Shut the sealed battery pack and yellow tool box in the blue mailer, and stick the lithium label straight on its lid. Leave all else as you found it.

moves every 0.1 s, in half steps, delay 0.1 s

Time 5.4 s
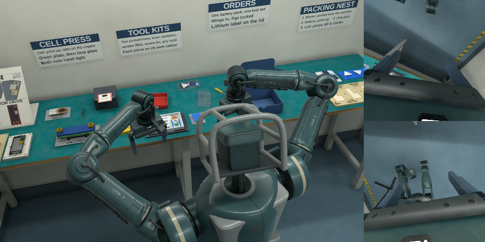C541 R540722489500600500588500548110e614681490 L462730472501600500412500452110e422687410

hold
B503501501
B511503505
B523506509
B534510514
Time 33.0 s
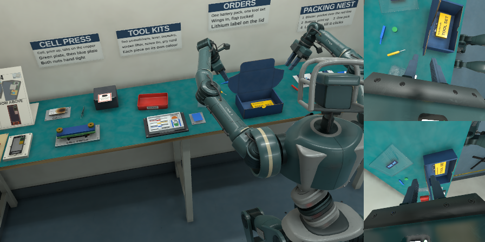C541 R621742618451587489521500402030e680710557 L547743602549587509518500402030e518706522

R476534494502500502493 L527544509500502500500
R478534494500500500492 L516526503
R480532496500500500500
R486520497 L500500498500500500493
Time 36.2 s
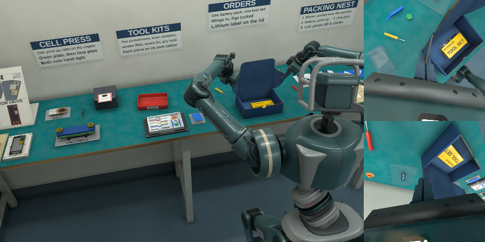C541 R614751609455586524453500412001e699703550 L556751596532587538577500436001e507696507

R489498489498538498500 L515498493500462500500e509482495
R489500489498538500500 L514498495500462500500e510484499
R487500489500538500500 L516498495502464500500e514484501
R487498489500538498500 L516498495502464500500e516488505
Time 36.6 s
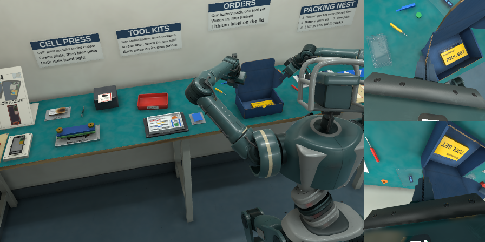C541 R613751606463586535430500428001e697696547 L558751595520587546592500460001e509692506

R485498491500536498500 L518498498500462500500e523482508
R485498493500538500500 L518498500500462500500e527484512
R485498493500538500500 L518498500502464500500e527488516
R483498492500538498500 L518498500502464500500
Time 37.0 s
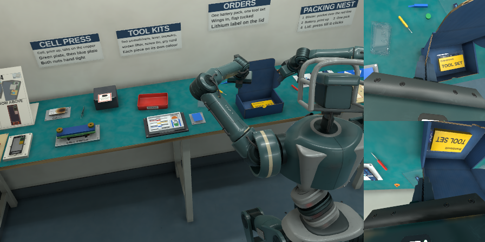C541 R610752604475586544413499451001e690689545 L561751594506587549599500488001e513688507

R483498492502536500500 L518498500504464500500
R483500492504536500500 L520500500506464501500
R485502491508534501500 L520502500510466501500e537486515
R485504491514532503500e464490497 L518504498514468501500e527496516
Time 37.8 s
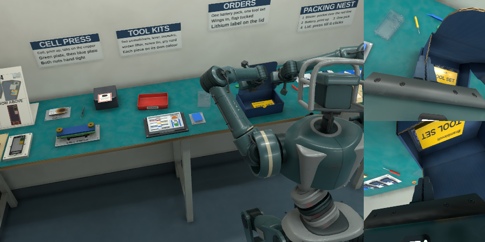C541 R606754600493576564400498492002e676682543 L567753591482576563595498530002e523684512

R498518482540496506500e497516514 L510522481535504509500e489526515
R497520484540496506500 L510524483537504507500
R497522486540498506500 L507526485537504507500
R499522486540498506500 L507524487537504509500
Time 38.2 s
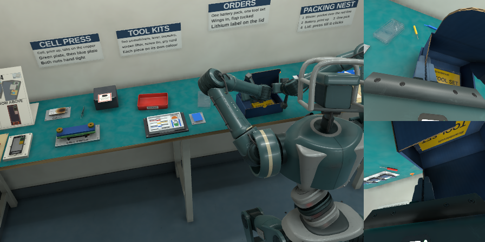C541 R607759596489556582401495491002e676684545 L567758587478555580595495530002e521688514

R499522490540494504500 L505526488535506511500
R499520492538492499500 L505524490533508513500e521534534
R497512494526494498500 L505516494521508510500e518518522
hold
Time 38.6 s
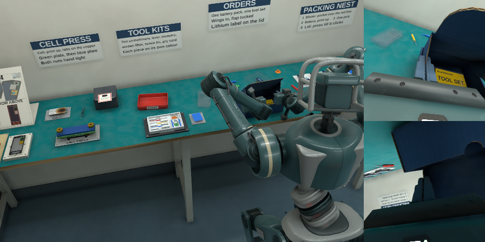C541 R608764593485533593401494487002e669691549 L567763585477532592597495526002e524695521

hold
hold
R494498501502498498512
hold
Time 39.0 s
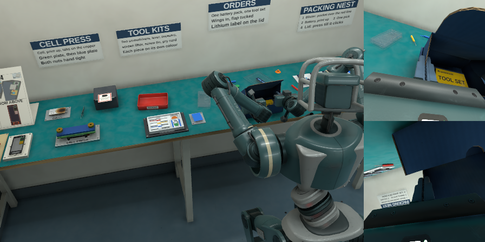C541 R608764593485532594401494486002e668692550 L567763585478531593597495525002e525696522

R498496504502498496500
L502498502500500500500
R501496492
R505492472e493488491
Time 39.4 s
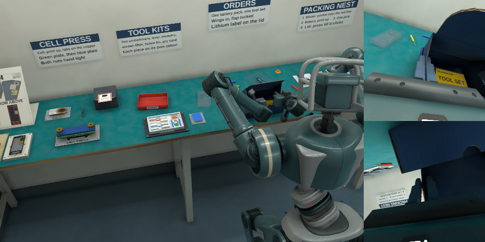C541 R608764593485531594401495485014e668692550 L568763585478531592597495524001e525696522

R508488459 L500500500
R508486455
R523488470498496496500
R549488496493488485500e579480487
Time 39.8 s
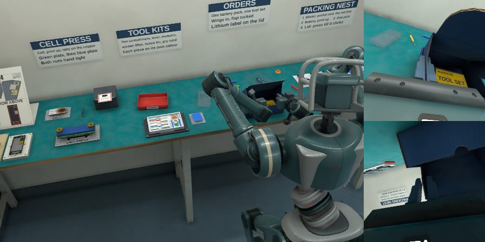C541 R609761585484531594401496485014e667689548 L568763585479531593597495524001e525696521

R555484515488480479500e618484481
R536476519486476477500e615488474
R514470519486474475500e591488470
R502468518488474475500e569488468
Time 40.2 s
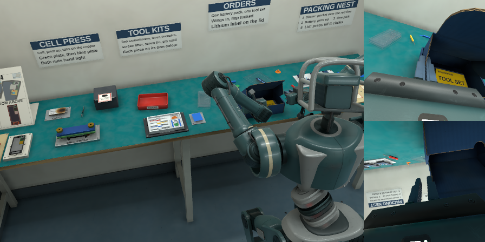C541 R618757588476542588405509470014e687686544 L568763585479531593597495524001e525696521

R500466520488474477500e555488469
R498466518486476477500e545488470
R498464518486476475500e535488473
R498466518488474475500e524490476
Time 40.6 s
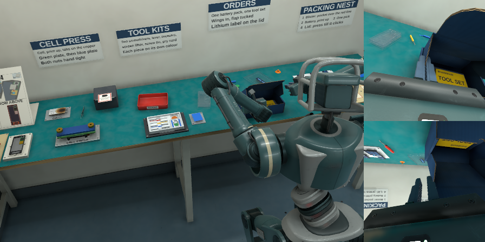C541 R618750591469554578415521452014e699683538 L568763585479531593597495524001e525696521

R496466518488474475500e516490481
R497468516486474475500e509494489
R493470513486474475504e504498496
R489478509488474477500e499506508
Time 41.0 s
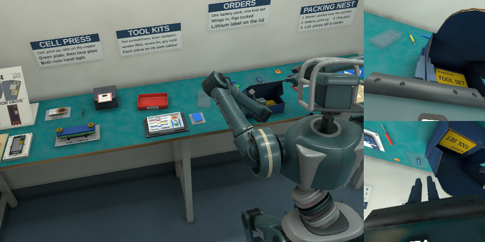C541 R617742595466566567430530435014e703681534 L568763585479531593597495524001e525696521

R486484505488474477508e491510515
R482486500486474475500
R478488498486474475507
R478490498488474475500
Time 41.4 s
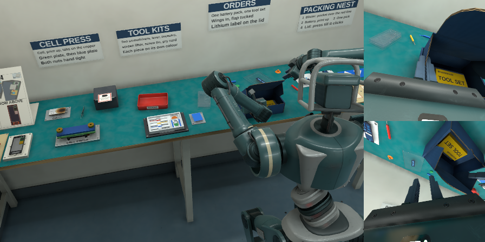C541 R614738596467577554449534421028e701683536 L568763585479531593597495524001e525696521

R478490498488474475506
R478490498488474477500
R476490498488474477506
R476492498488474477500
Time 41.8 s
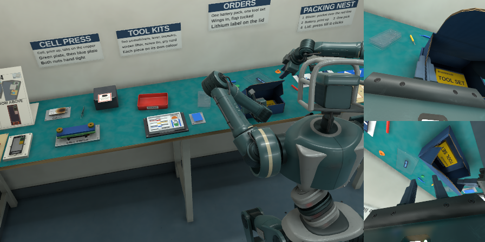C541 R609736596473587541471534410041e693683540 L568763585479531593597495524001e525696521

R474494496486474475505
R474496496488476475500
R472500495488476477505
R470502495488474477500
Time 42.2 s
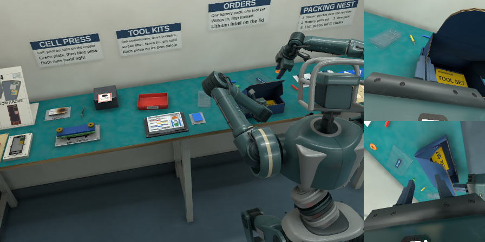C541 R603735595482594529494529404052e682684544 L568763585479531593597495524001e525696521

R468504493488474477504
R469504491488476477500
R477512484492482481500
R490526475495490489500
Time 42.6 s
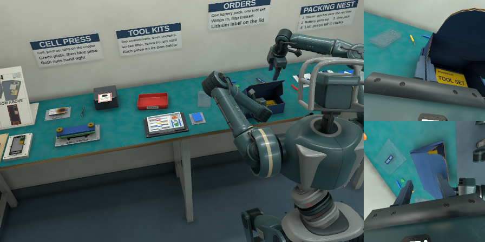C541 R597736593494598518515519403057e668686546 L568763585479531593597495524001e525696521

R501538472498496496500
R504548478
R501554492
R497554506e499516510
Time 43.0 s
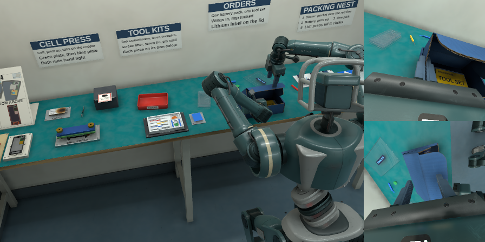C541 R597744588497598517519518403057e667687547 L568763585479531593597495524001e525696522

R496548518500500500496e491518509
R496540524e487520511
R496524518
R500506500
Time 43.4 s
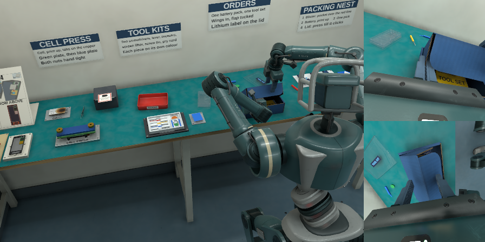C541 R596752591497599516519517403054e666691549 L568763585478531593597496524001e525696522

R501494488502500500497
R504482482
R503478484
hold
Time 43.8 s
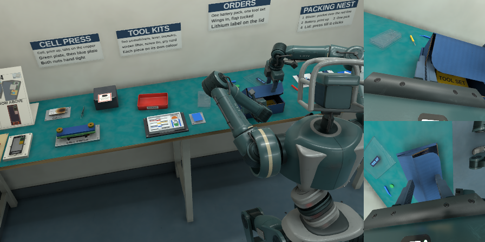C541 R597750588497599517519517403051e667690549 L568763585478531593597496524001e525696522

hold
hold
L500500500500500500513
hold
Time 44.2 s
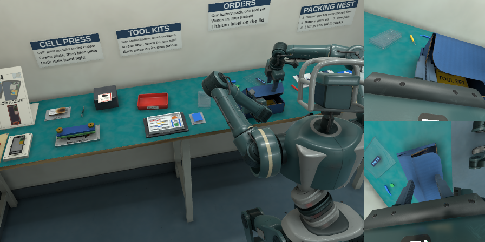C541 R597749588497598517519517403051e668689548 L568763585478531592597496524001e525696521

hold
hold
L503498488
L507492467
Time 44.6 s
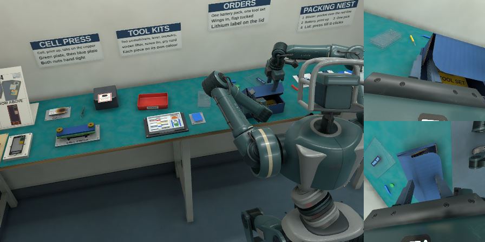C541 R597749588497598517519517403051e668689548 L568763585478531592597496524014e525696521

L510488453
L511488447e508488497
L488488459496498498500e486482481
L448486477488500497500
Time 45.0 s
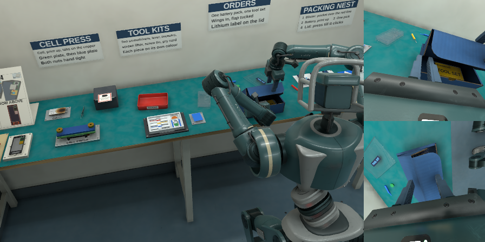C541 R597749588497599517519517403051e668689548 L570761575478531592597496524014e525694521

L428488501478502494504e399500420
L442488523473504489500e399520422
L460488539469506487505e419532436
L470490545465508485500e444528453
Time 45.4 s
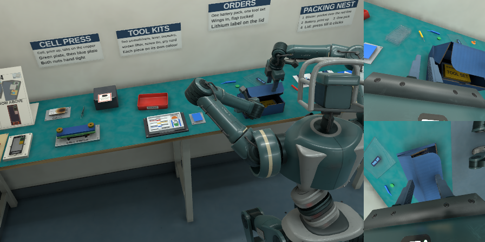C541 R597749588497598517519517403051e668689548 L558758576482547587597494523022e509694507

R500502498 L474492548465508485508e471512469
R500508496 L478494548467508485500
R501512494 L481498551467508487513
R501512492 L485500553465508487500
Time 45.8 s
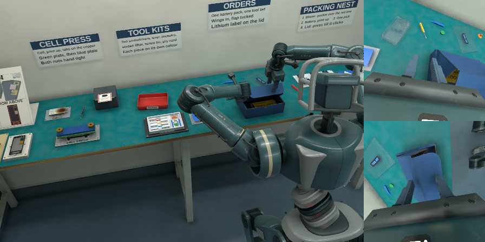C541 R597750587497598517519517403051e668689548 L552756587493568573597488520035e501697500

R501512492 L489504553465506485517
R501514494 L491506553467506485500
R500512496 L493508552467508487517
R500506498 L501508550465508487500
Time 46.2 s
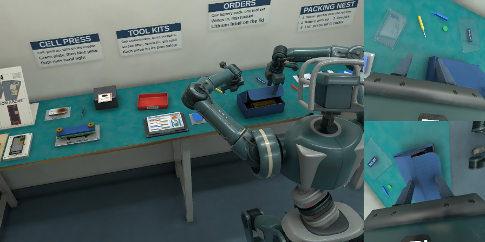C541 R597753586497598517519517403051e668689548 L550757598505584554597483519060e505698506

L520512546465508485510
L543520538467508485500
L564524530467506485505
L578528525467506487500
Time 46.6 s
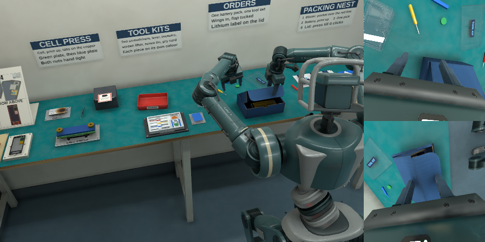C541 R597753586497598517519517403051e669689549 L557760607518594530596476517079e515704519

L580532521469506487504
L575538519473506488500
L551544511481504492500
L524554502490502497500
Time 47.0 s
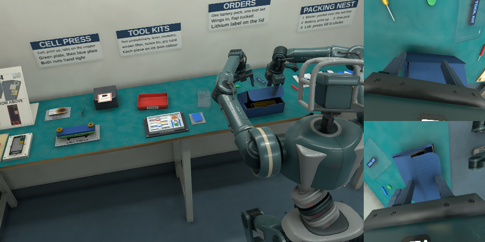C541 R597753585497599517519517403051e669689548 L573767611528596508594471518084e535714533

L507550495
L501532488
R500506504504500502500 L501512488
R499514512510500503500 L501506492500500500500
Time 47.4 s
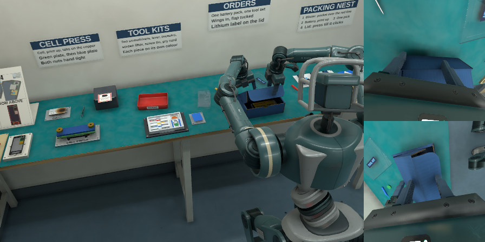C541 R597753586497598517519517403051e669689548 L575775609529596506594471519084e537719535

R498522518514500503496 L500504496
R496524518516502501500
R497526516518500502496
R497526510520500504500
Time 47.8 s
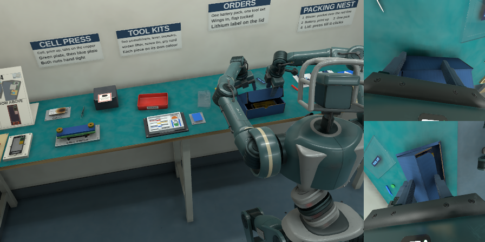C541 R596757589495596527518527405044e669690549 L575776609529596506594470519084e536719534

R500528504518500504500
R502526498512500503500
R503528494e496496498
R503526490e496498498
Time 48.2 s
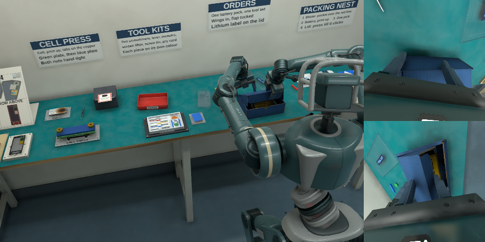C541 R596762589492593537518538409044e670689548 L575776609529596506594470519084e536719534

R503524486500500498511e496500500
R503518484
R504514482498500500518
R502512482
